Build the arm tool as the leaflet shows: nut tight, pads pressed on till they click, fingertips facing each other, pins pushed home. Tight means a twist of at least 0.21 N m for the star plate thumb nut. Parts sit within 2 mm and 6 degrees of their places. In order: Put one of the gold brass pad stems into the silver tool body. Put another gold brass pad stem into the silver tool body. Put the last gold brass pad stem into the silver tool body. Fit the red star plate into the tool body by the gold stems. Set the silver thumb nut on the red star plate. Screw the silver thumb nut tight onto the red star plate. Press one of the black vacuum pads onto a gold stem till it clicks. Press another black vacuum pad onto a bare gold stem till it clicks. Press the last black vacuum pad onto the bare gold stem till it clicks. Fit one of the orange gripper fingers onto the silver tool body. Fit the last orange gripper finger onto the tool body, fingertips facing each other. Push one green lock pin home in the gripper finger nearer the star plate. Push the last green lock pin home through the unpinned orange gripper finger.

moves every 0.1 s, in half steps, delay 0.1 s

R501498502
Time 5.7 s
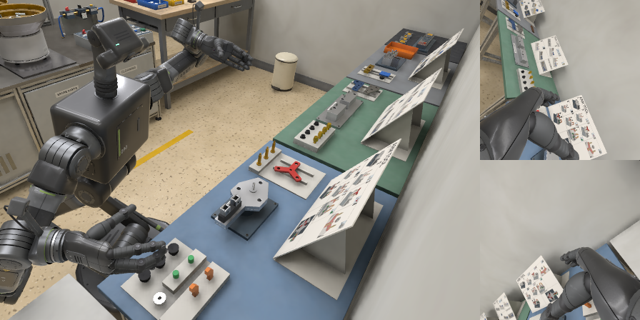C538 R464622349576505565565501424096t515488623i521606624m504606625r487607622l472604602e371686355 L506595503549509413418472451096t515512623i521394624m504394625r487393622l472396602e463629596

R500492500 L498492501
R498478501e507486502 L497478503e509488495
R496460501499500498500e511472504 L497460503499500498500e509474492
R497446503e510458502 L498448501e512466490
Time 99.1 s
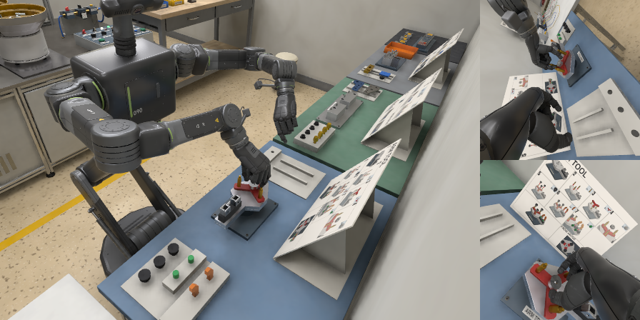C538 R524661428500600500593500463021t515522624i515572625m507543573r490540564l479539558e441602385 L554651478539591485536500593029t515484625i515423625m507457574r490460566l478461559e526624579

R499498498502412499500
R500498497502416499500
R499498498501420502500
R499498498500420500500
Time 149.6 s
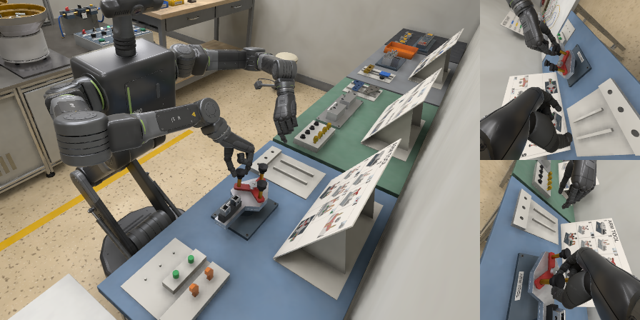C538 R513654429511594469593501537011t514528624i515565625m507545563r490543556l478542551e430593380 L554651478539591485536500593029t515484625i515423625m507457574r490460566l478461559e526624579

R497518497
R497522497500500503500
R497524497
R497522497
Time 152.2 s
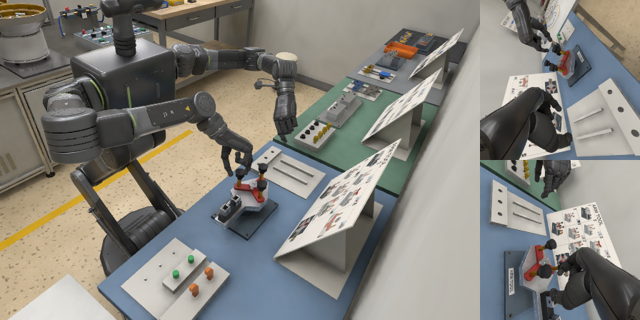C538 R511647421508595470599495512017t515524624i515567625m507544564r490543557l478542551e426591378 L554651478539591485536500593029t515484625i515423625m507457574r490460566l478461559e526624579

R481498435509558485500m500500504r500498505l501499506
R480498437509558485500m499501504r500499503
R480498437510560484500m499501504r500501503l500499504
R480498434511560486500m500500502r500500502
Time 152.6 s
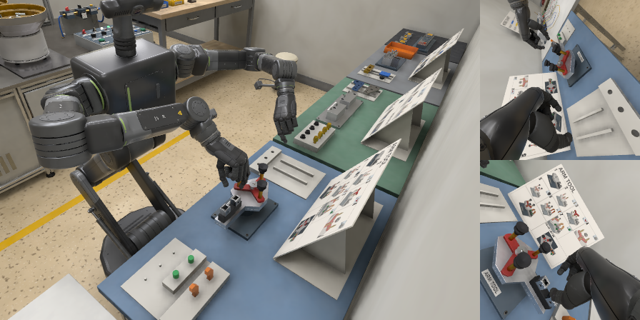C538 R508647408507596474594485470016t515525624i515569625m507543571r490540564l479540558e421592376 L554651478539591485536500593029t515484625i515423625m507457574r490460566l478461559e526624579

R481498435510558487500m500501502l500500501e495506497
R480498437510558487500e496502498
R480498437509560485500e499504498
R478500435509560485500e497508497
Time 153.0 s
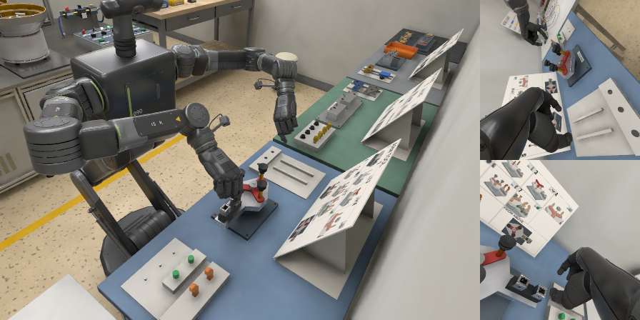C538 R504647395507598479571481433016t515525624i515569625m506544574r490540566l479539559e419594374 L554651478539591485536500593029t515484625i515423625m507457574r490460566l478461559e526624579

R480506437510558487500
R482512440510558487500
R482520443510560487500
R482528445510558487500
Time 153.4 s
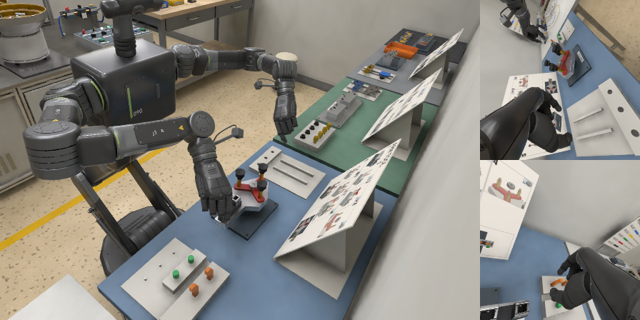C538 R501649381509598483534481408016t515525624i515569625m506544574r490540566l479539559e419597373 L554651478539591485536500593029t515484625i515423625m507457574r490460566l478461559e526624579

R482532445509558485500e510522500
R482532445509558485500
R483534447509560485500
R483536450510558487500
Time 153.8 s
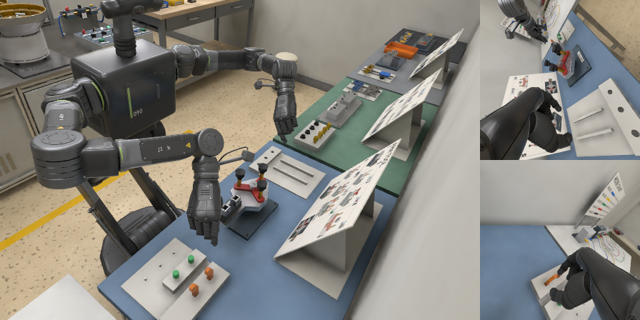C538 R497655370513598486491487401016t515525624i515569625m506544574r490540566l479539559e421602373 L554651478539591485536500593029t515484625i515423625m507457574r490460566l478461559e526624579

R485538459510556487500
R488540466510552487500e517526505
R491534479507540489500
R494522489504526492500
